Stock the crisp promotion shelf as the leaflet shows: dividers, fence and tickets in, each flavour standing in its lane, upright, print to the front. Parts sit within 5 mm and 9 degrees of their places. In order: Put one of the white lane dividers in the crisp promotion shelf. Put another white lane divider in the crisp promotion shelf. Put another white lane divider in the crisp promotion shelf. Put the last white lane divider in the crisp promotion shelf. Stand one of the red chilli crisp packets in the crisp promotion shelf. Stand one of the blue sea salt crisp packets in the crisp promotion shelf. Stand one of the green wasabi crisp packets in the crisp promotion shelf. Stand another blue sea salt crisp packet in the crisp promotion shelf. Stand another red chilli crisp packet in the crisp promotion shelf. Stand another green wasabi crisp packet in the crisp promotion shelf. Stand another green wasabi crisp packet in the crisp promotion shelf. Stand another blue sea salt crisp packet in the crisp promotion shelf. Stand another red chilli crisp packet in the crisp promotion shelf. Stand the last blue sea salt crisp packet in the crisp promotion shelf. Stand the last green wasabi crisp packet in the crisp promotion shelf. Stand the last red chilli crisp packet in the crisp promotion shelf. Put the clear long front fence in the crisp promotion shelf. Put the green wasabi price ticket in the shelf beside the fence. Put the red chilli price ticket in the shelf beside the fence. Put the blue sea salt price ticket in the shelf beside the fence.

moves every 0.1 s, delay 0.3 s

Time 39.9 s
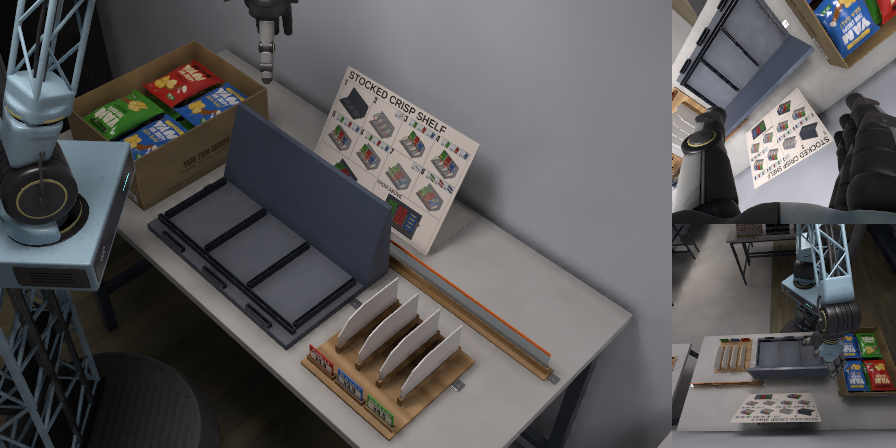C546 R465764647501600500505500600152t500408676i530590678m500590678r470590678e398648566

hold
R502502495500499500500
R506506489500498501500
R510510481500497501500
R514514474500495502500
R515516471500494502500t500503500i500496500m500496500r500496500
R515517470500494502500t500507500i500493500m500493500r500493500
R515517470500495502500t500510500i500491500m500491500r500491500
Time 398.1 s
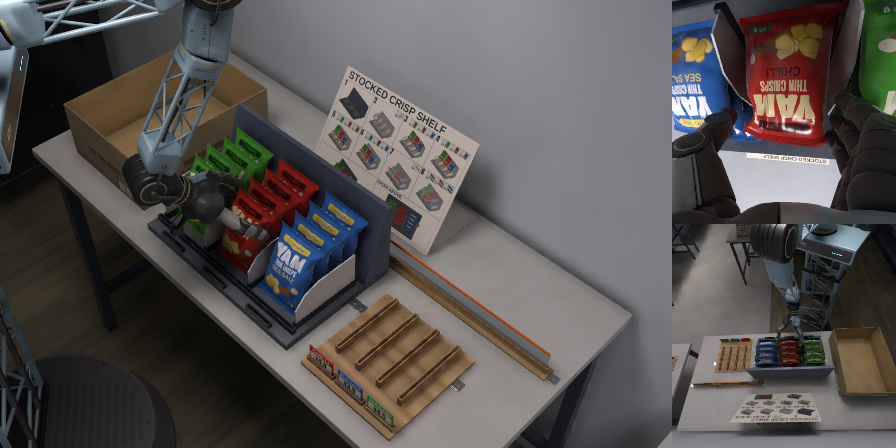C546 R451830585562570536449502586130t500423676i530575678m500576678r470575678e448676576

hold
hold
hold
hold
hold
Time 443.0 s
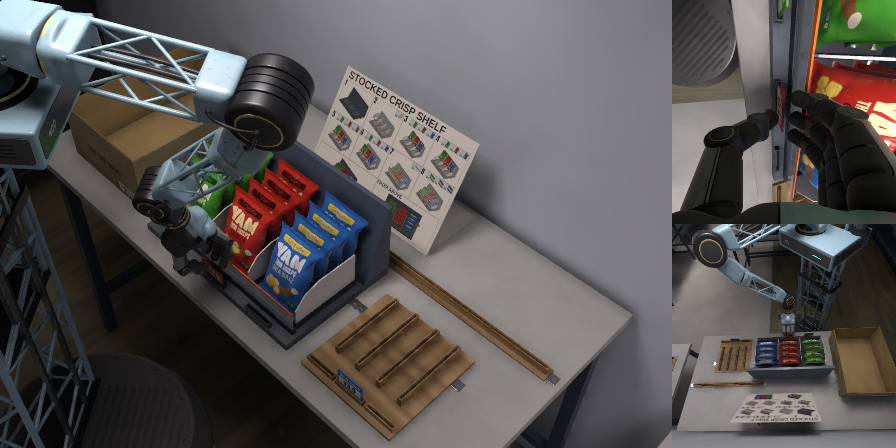C546 R431847564523595521569469565013t500481676i530517678m500517678r470517678e475695508

R535480468497500503500t500497500i500503500
R540484463497500504500
R544488461497500504500
R545491460497499503500
R545494460497499503500e490471491
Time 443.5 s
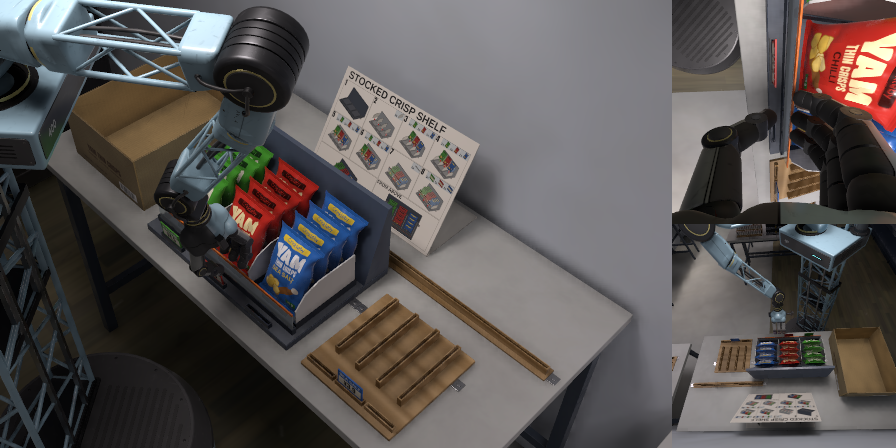C546 R444836552520596518570474566019t500478676i530520678m500520678r470520678e474672503

R545496460497500503500e491478492
R546497460497500502500
R546499460497500502500
R545500460497500502500
R544502460498500502500
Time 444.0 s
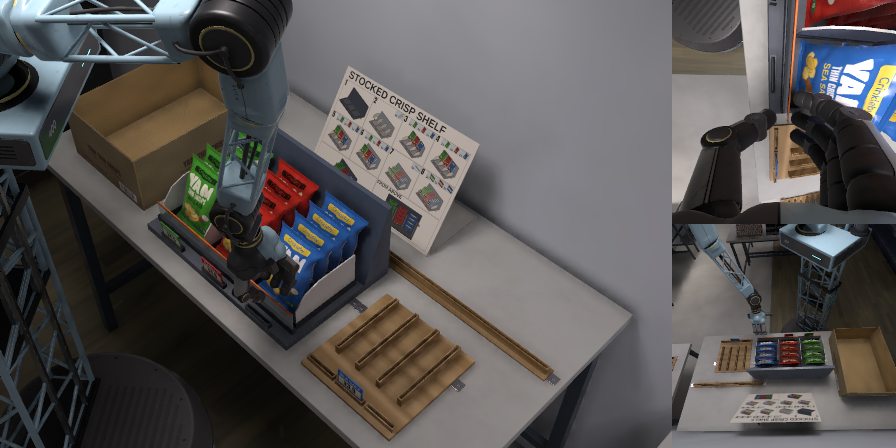C546 R468832529514598513571481568019t500477676i530520678m500520678r470521678e468653498

R544504460498500502500
R544508460498500502500
R542513462498500501500
R538517465
R529520472499500500500
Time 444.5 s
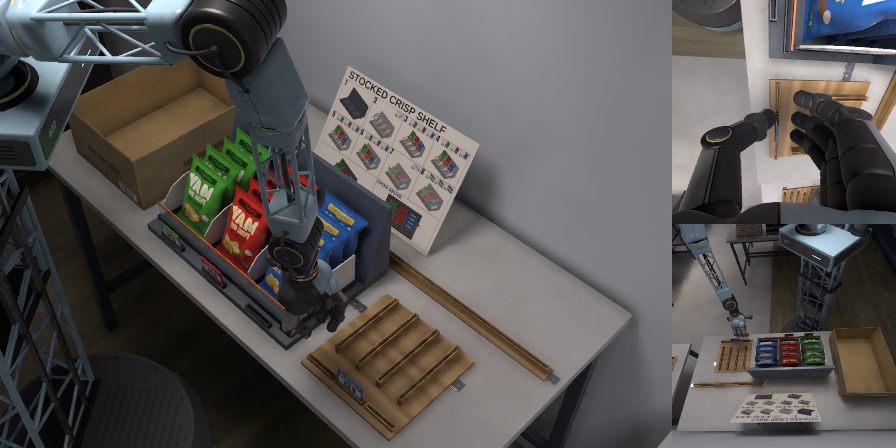C546 R493833507509599509572487569019t500477676i530520678m500520678r470521678e466651495

R520521481
R511521490
R504519496
R500513499
R500506499
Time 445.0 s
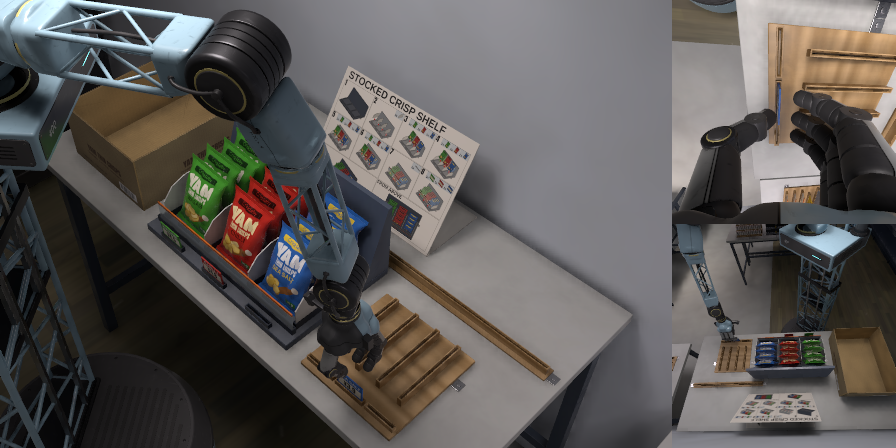C546 R509843492507599508572489569019t500477676i530520678m500520678r470521678e467664489

R500502500
hold
hold
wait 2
R499506501
R499512501t500502500i500499500m500499500r500499500
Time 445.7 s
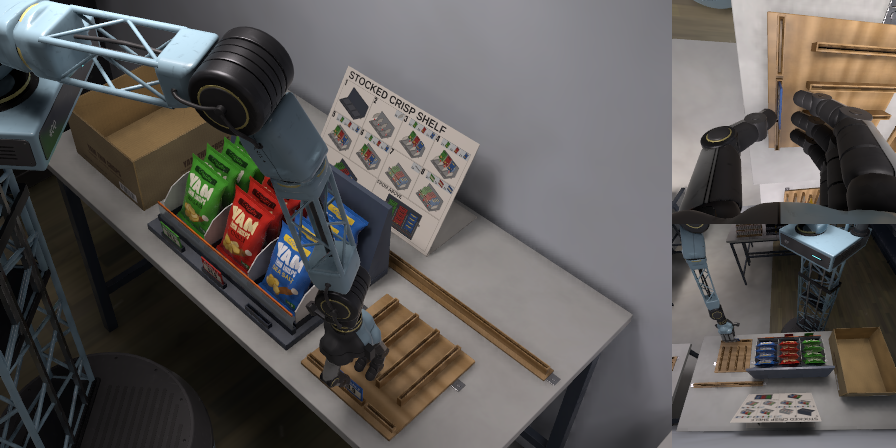C546 R510848491508599507572489569019t500477676i530520678m500520678r470521678e468671488

R499514500t500506500i500495500m500496500r500496500
R500512500
R499507500t500506500i500495500m500496500r500496500
R500502500t500506500i500495500m500496500r500496500
Rt500506500i500495500m500496500r500496500
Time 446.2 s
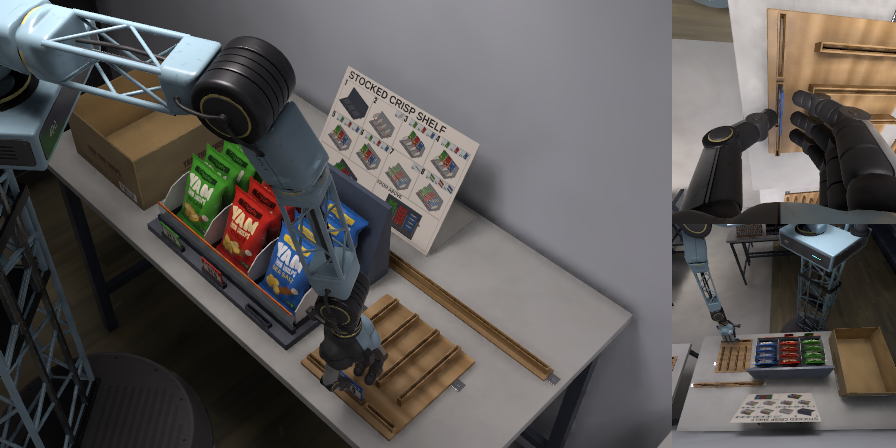C546 R509853491508599507572489569015t500480676i530518678m500518678r470519678e468674488

Rt500506500i500495500m500496500r500496500
Rt500505500i500495500m500496500r500495500
Rt500501500i500499500m500496500
Ri500500499m500500501r500495500
Rt500505498i500497499m500499500r500499500
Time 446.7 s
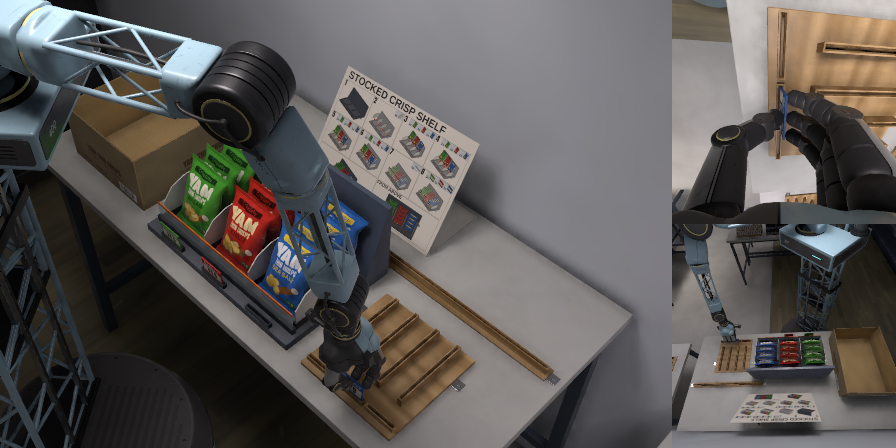C546 R509854491508599507572489569001t500488676i530512678m500513678r470513678e468676488

Rt500509497i500495499m500498499r500499499
R500499500t500512495i500494498m500495498r500497498
R500493500i500494498r500495498
R500486500t500511495i500493497m500495498r500495498
R500479501
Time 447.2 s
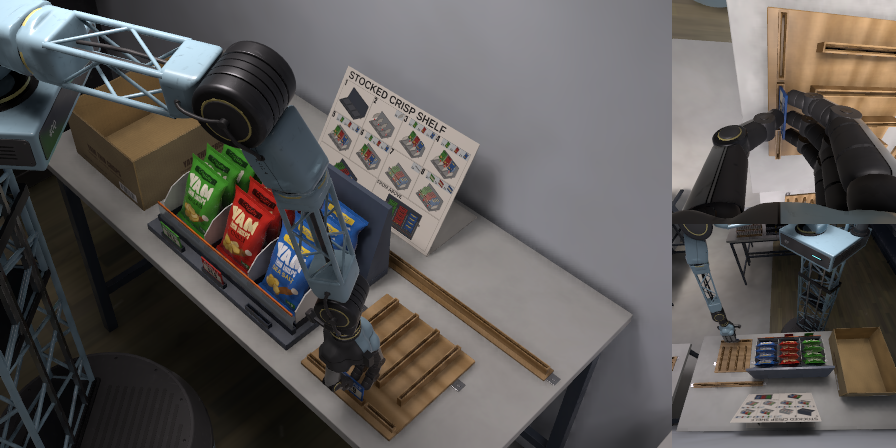C546 R509854491508599507572489569000t500489676i530511679m500512678r470512678e468676488

R498475502500500501500
R493475506i500494498
R485479513
R474481522500500500500
R465481529
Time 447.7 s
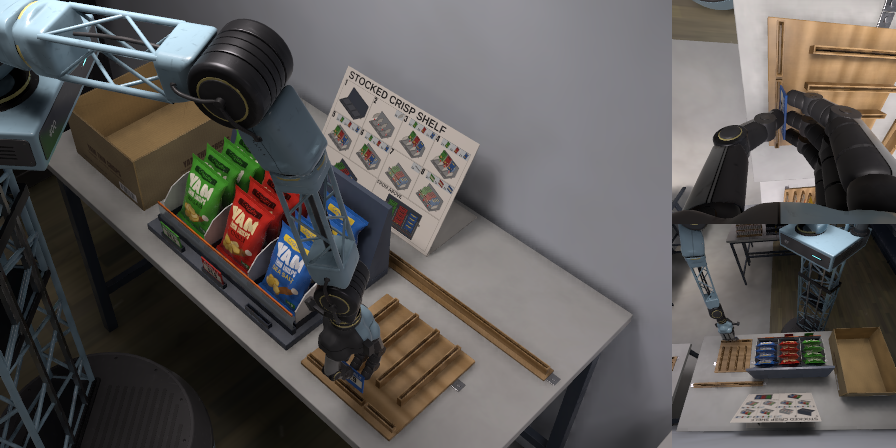C546 R509844492508599507572490569000t500489676i530511678m500511678r470512678e467668489

R459485535
R456489537501500499500
R454493537502500499500
R454496537503500498500e500496502
R454500538503500497500e500505495
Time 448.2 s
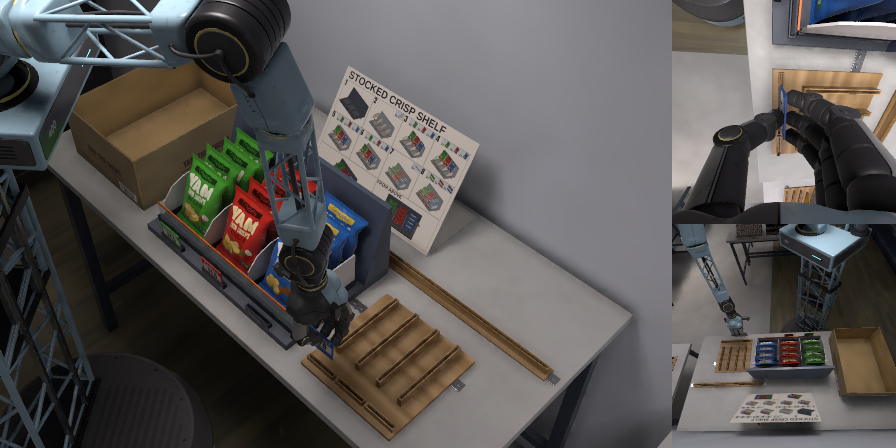C546 R494835504508599507572489569000t500489676i530511678m500511678r470512678e467654496

R456504538504500497500
R461509536505500497500
R467514532505500496500
R476518524504500496500
R485520515503500498500
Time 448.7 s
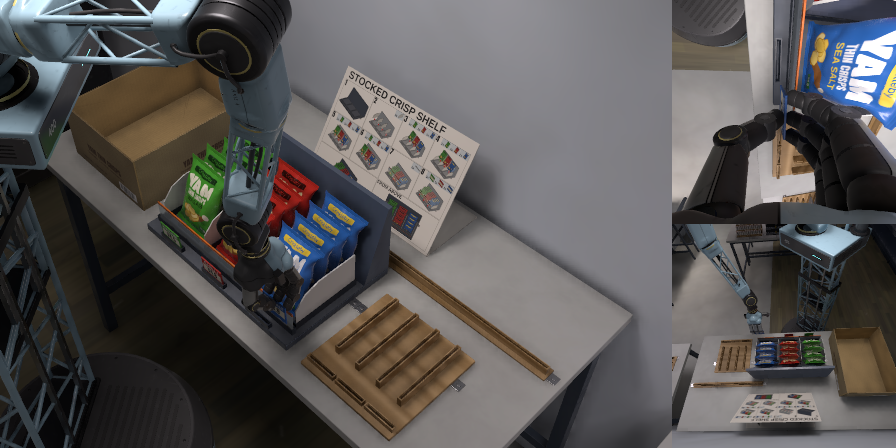C546 R467835527514598512571481568000t500489676i530511678m500511678r470512678e468654497

R494520507
R498517502r500494498
R500511500
hold
R500501500
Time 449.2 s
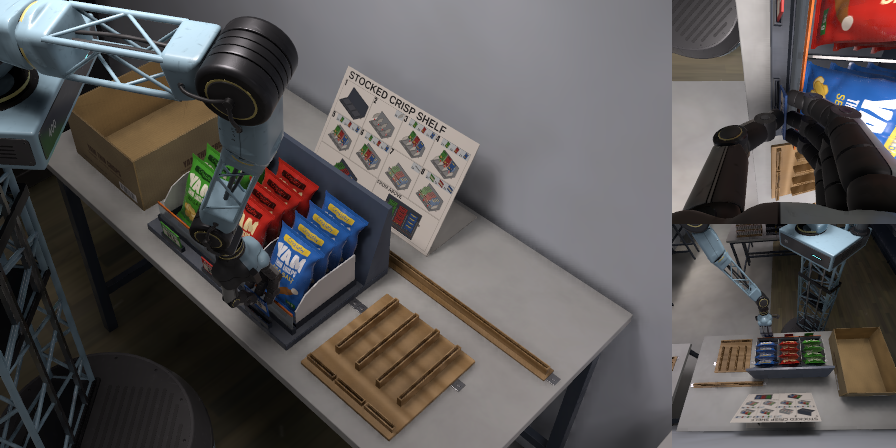C546 R458845537518597517570475567000t500489676i530511678m500511678r470511678e469669493

hold
hold
R500500500500500499500
hold
hold
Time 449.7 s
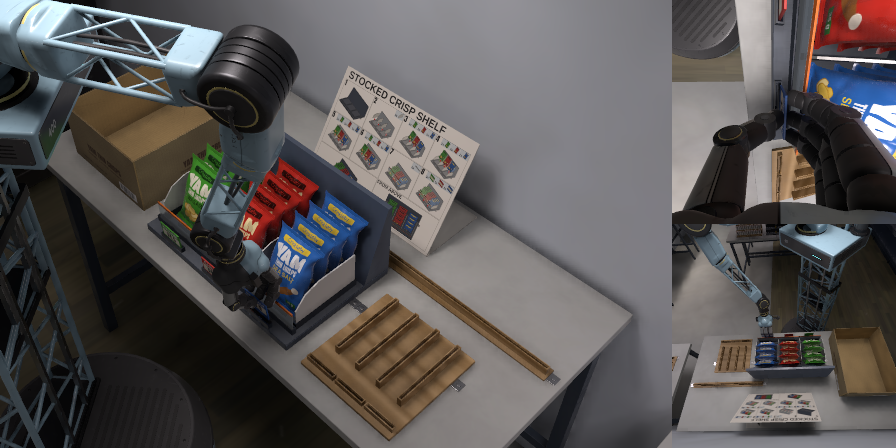C546 R458847537518597517570475567000t500489676i530511678m500511678r470511678e470673492

hold
hold
R499500499501500499500
R499501499502500499500
R499501499502500499500
R499501499501500499500
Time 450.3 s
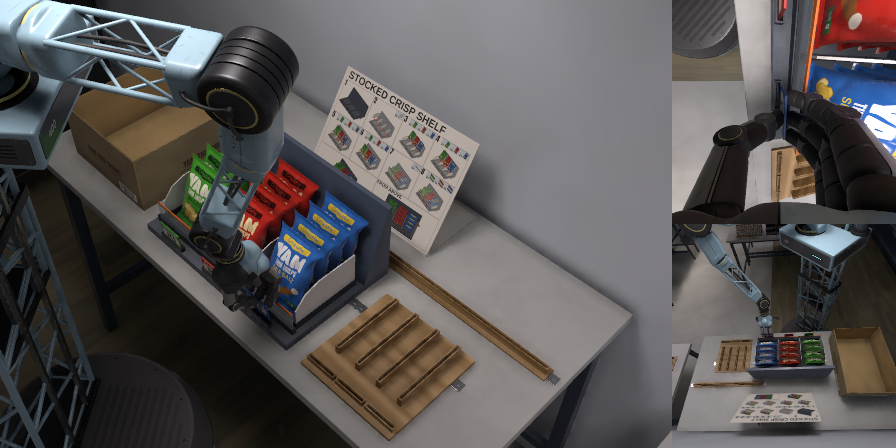C546 R458847537519597517570474567000t500489676i530511678m500511678r470511678e469673492

R499501499501500499500
R499501499502500498500
hold
R499501498501500499500
R499501499501500499500
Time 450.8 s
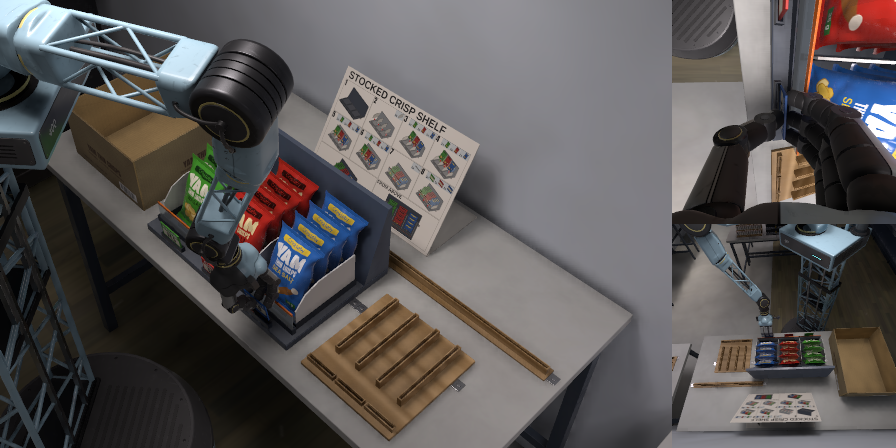C546 R457848537521596520569471566000t500489676i530511678m500511678r470511678e467675487

R499502499502500499500r500493497
R499502499502500499500
R499503499501500499500
R500504500
R500505501
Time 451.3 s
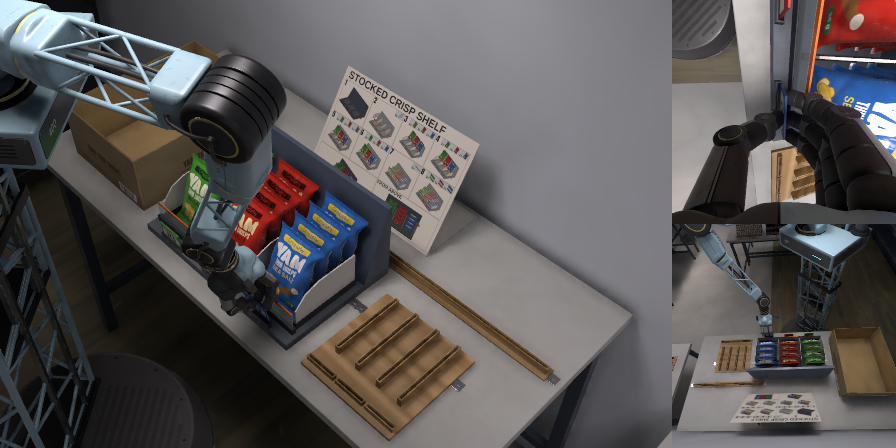C546 R457848536523595522569468565000t500489676i530511678m500511678r470511678e465677482

R500506500
hold
R500502500
hold
hold
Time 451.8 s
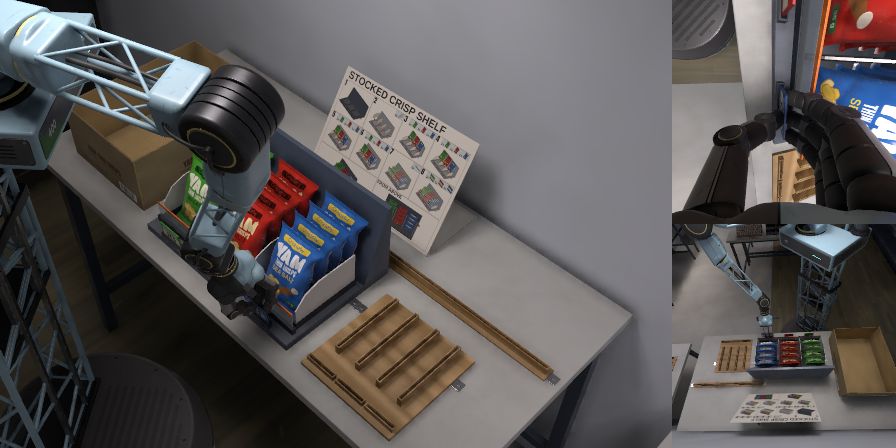C546 R457851536524594523568467565000t500489676i530511678m500511678r470511678e464680480

hold
R500499500t500505498i500497499m500498499r500497499
Rt500499500i500499500m500499500r500499500
R500499500i500501500m500501500r500501500
hold
Rt500500499i500501500m500502500r500501500
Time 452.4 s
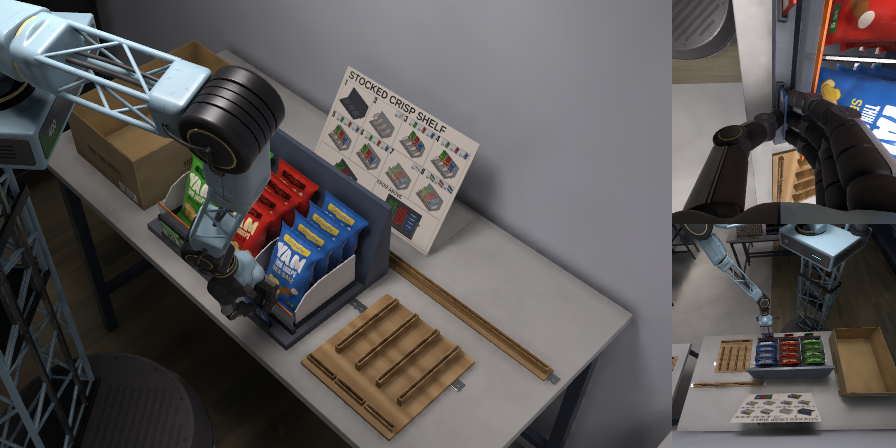C546 R457851536524594523568467565000t500489676i530511679m500511678r470511678e464681480

Rt500499500i500502500r500502500
Rt500495500i500505500m500505500r500505500
Rt500492500i500506500m500505500r500506500
Rt500494500i500503500m500503500
Rr500501500
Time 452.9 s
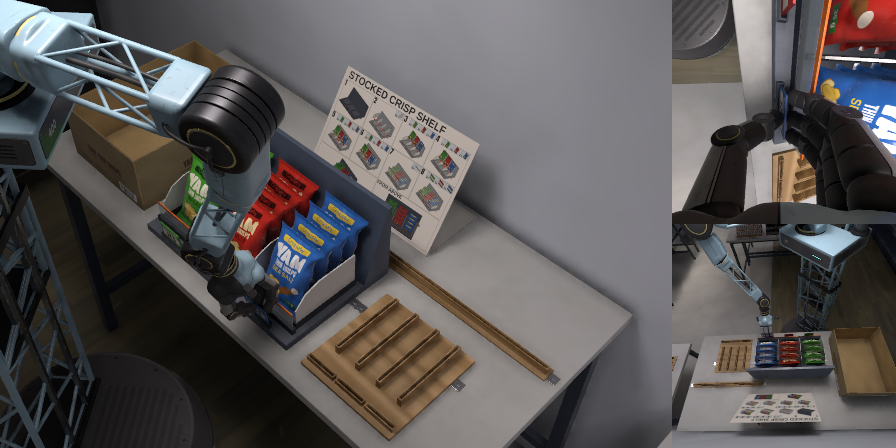C546 R457851536524594523568467565003t500487676i530513679m500513678r470513678e464681480

Rr500499500
hold
hold
R500497500
R500490500e497492496
R499480499t500499500i500501500m500501500r500501500e496481495
